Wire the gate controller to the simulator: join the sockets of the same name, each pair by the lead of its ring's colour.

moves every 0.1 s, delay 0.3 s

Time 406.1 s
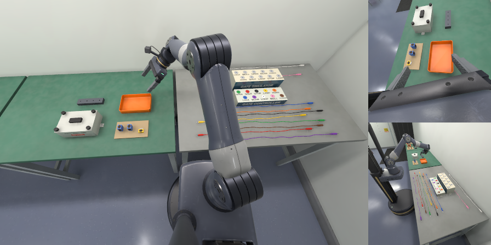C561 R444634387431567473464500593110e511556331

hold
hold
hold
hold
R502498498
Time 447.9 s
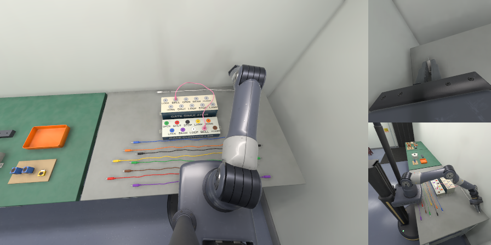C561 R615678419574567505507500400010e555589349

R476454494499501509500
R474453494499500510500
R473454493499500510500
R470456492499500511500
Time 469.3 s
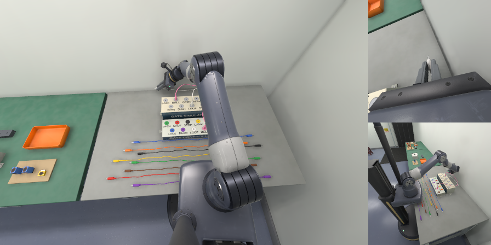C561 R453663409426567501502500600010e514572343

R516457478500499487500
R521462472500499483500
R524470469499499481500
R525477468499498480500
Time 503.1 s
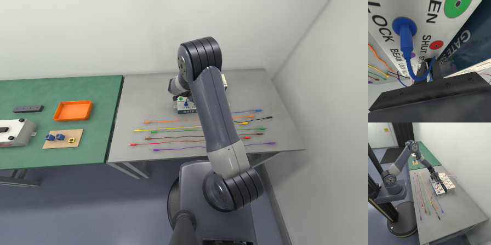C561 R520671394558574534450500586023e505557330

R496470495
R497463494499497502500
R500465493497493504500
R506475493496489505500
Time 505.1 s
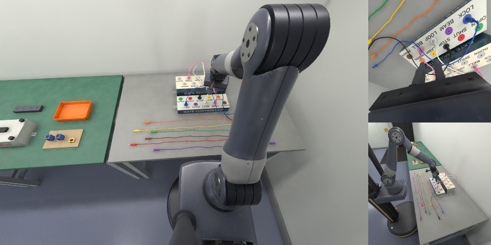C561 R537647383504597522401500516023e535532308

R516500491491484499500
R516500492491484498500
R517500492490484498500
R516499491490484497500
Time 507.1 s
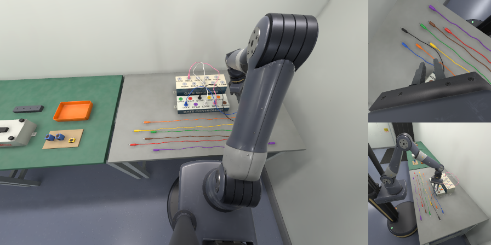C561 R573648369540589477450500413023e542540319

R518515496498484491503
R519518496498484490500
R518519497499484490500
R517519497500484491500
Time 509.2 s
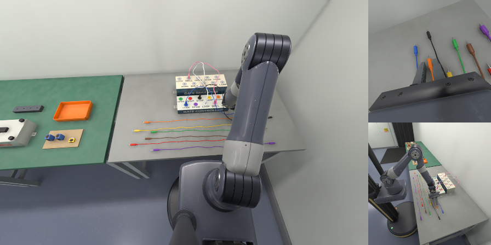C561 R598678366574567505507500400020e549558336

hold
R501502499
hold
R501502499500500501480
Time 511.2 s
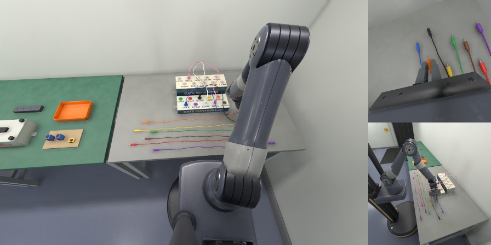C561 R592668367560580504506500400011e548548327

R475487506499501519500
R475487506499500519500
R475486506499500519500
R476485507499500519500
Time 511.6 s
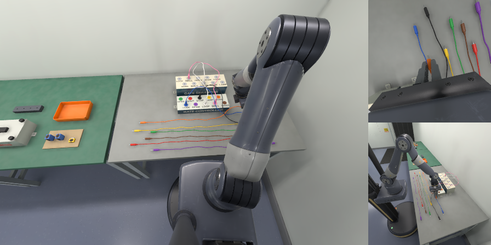C561 R580663370536593502505500400011e547541319

R476485508499500519500
R477485509499500519500
R477485510499500519500
R479485510499500519500
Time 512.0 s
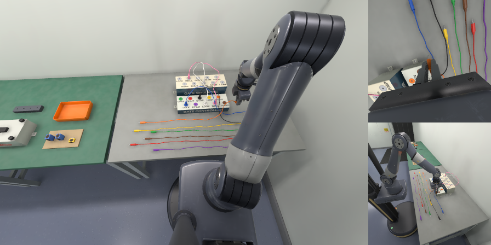C561 R569656373508600501505500400011e549538315

R479484511499501519500
R482484513499501519500
R483483516500500519500
R486483519500500518500
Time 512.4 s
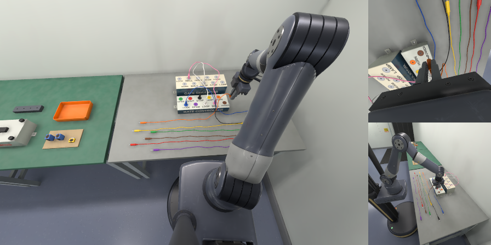C561 R558649378477597499505500400011e552539316

R489482522499500519500
R493484525499500519500
R495489527500501517500
R497509521500501513500
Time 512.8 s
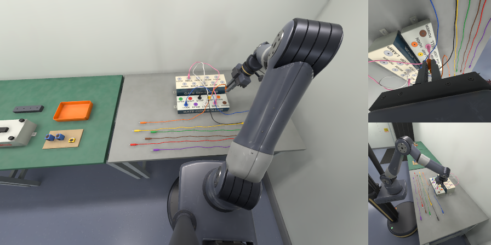C561 R552641387450587498504500400011e556545321

R498529512500500508500
R499540505
R500541501
R500534498
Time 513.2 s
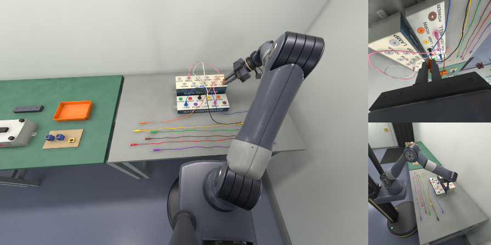C561 R550645396434575497504500400011e562556331

R500526498
R500517499
R500510500
R500505500
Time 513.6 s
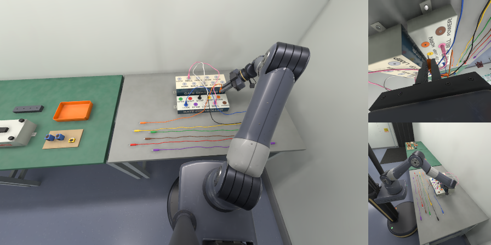C561 R550659397433575497504500400011e564563335

R500502499
hold
hold
hold
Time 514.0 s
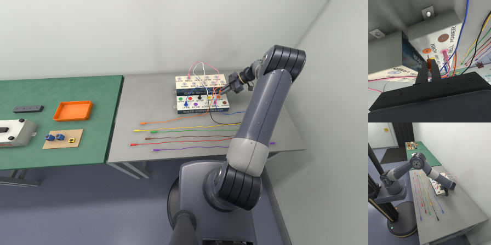C561 R550664397434575498504500400011e564566337

hold
hold
R499499499
hold
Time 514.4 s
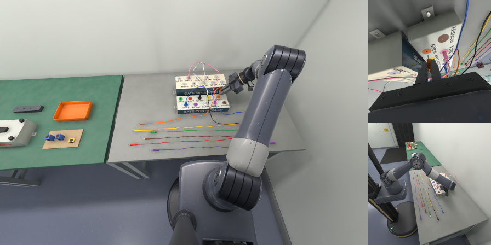C561 R550664397434575498504500400011e564566337

hold
hold
hold
hold
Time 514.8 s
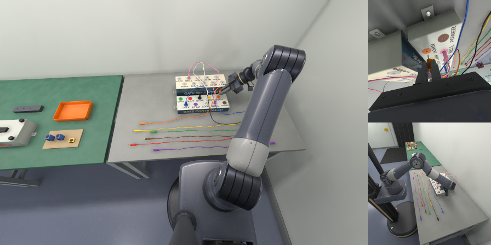C561 R550663397434575498504500400011e564566337

R500504499
R500510499
R500511499
R500509499
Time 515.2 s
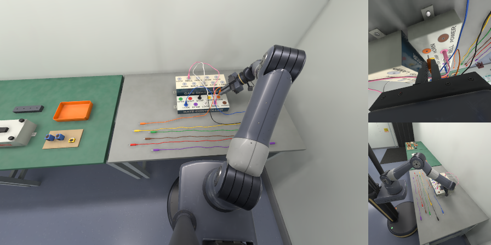C561 R550664397434575498504500400011e564567337

hold
R500501499
hold
hold
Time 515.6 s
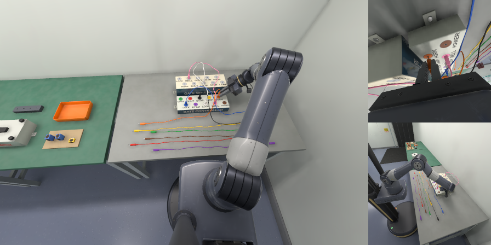C561 R550668397434575498504500400011e565569338

hold
R500505499
R500510499
R500511499
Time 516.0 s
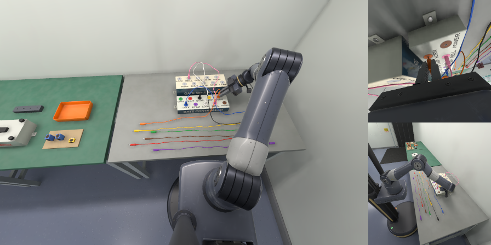C561 R550668397433575498504500400011e565569338

R500512499
R500510499
hold
R500507499
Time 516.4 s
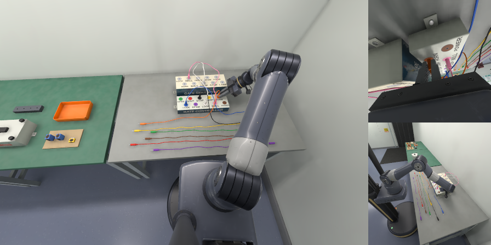C561 R550670397433574498504500400011e565571339

R499504499
R499500499
R500498499
R500497499
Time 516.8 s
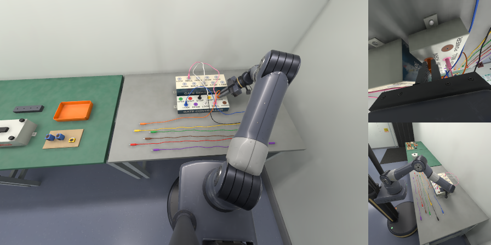C561 R550670397432574498504500400011e566571339

hold
hold
R500497499500500500512
hold
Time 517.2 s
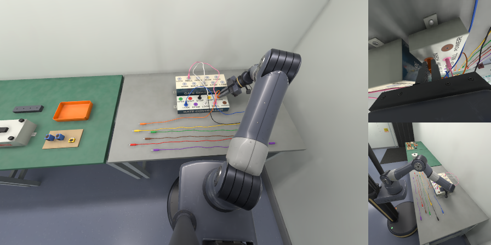C561 R550670397434575498504500400011e565570339

hold
hold
R502493499
R505480499
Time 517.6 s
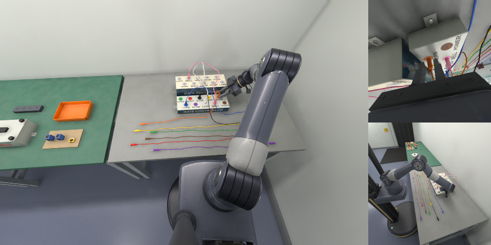C561 R550669397434575498504500400023e565570339

R509468497500500498500
R511461493500500495500
R512464488501500490500
R511474483501500485500
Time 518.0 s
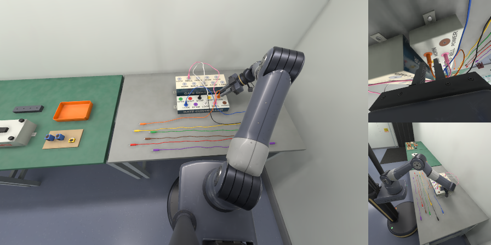C561 R552664397434575497504500400023e565568337

R511482481500499481500
R511488481500499481500
R510491480501499481500
R511494480501499481500
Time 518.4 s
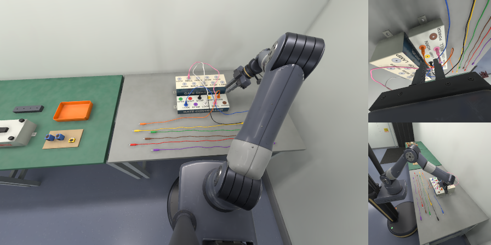C561 R557651391449586498504500400023e561554329

R511497480501499480500
R511500480501499481500
R511500480501499481500
R511499481501499481500
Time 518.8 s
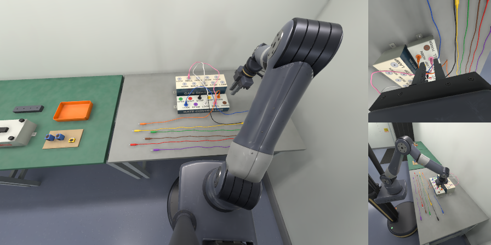C561 R562647382479598499506500400023e553540317

R511499481501499481500
R512499480501499480500
R512499481501499481500
R511499481501500481500
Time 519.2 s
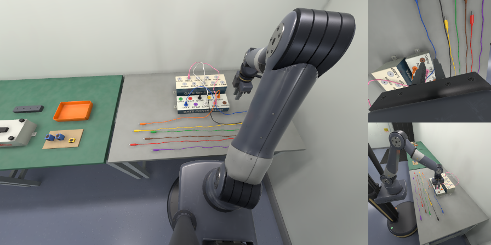C561 R567647375504600501507500400023e548535312

R511502481501500481500
R511506480502499480500
R512512480502499480500
R512518481502499480500
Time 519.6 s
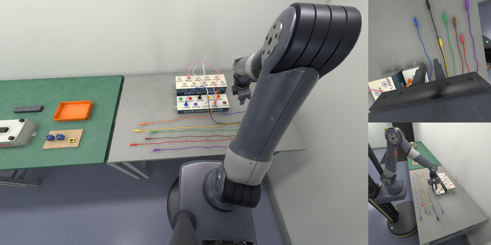C561 R572647367533594503508500400023e543532306

R511526482502499481503
R510533483502500482500
R509536486502500484500
R508533491502499490500
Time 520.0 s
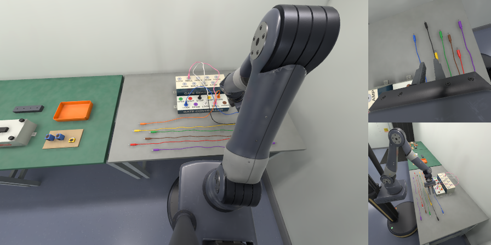C561 R577656357561579506510500401026e538535313

R506525495501500495500
R504515498
R502508500
R502504500
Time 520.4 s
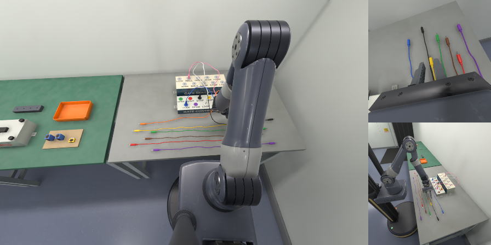C561 R580670352574567508511500401026e536548328

R501502499
R501501499
hold
hold
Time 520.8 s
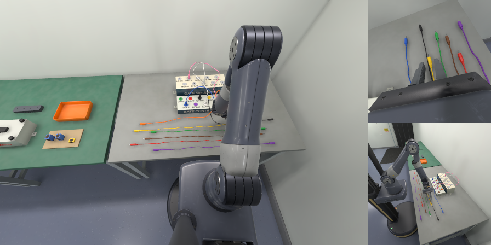C561 R581673353574567508510500401026e537550330

hold
R499500499500500504500
R499500499499500509500
R499501498498500513500
R499502498498500516500
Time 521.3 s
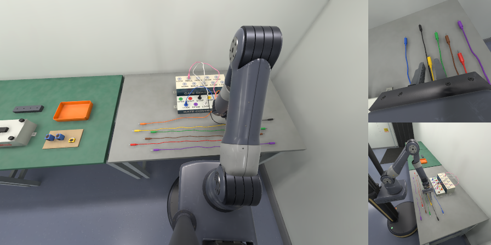C561 R581673353573568508510500401026e538549330

R498502498498500517500
R498501499499501517500
R498501499499501517500
R497501498498500517500
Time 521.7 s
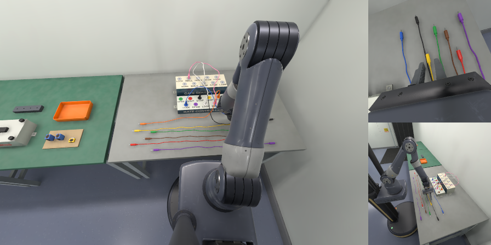C561 R580673352560580506510499401026e542545325

R497500498498500517500
R498500499499500515500
R498500499499500512500
R498500499499500509500
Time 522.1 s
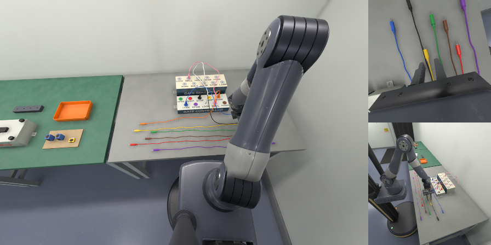C561 R579674352538592503509500400026e549541319

R498500499500500505500
R499500499500500503500
hold
hold
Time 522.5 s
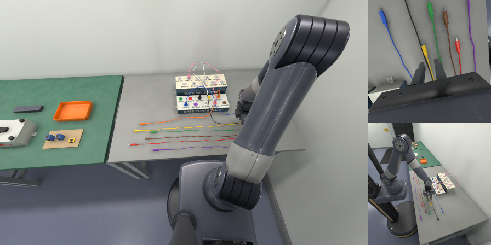C561 R578674352519598502509500400026e554540316

hold
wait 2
R500500500500500501500
hold
hold
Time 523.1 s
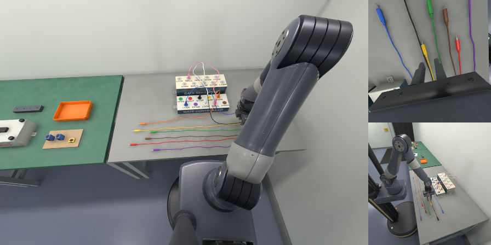C561 R578674352518598502509500400026e554540316

R510505502500500500492
R519510505
R521514506
R517515505
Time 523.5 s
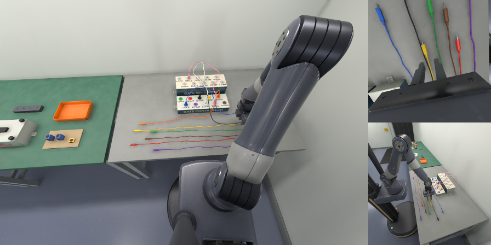C561 R578674352517599502509500400026e555540316

R509514502500500499500
R503511500
R500506499
R500502499
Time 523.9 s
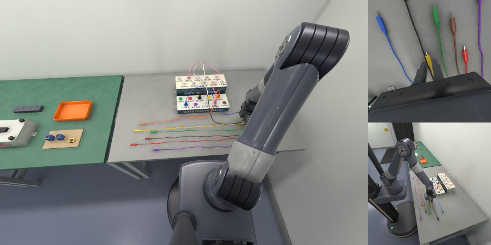C561 R586681355517599501509500400018e561547321

hold
hold
R500499500500500500482
hold
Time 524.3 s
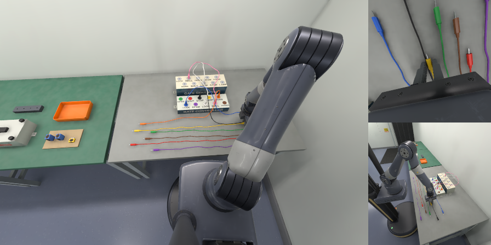C561 R587683354517598501509500400018e562548322

hold
hold
hold
hold
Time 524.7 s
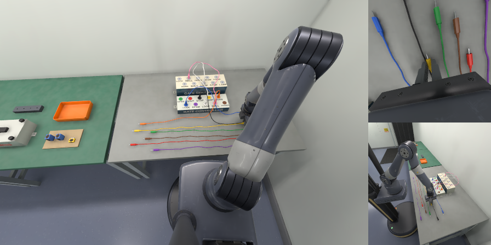C561 R587683355517598501509500400011e562548322

hold
R509493500
R520488501
R530492502
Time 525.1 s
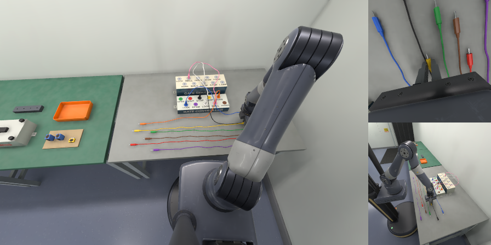C561 R587683355518598501509500400011e562548322

R533499502
R525506501
R514509500500500500510
R505506500
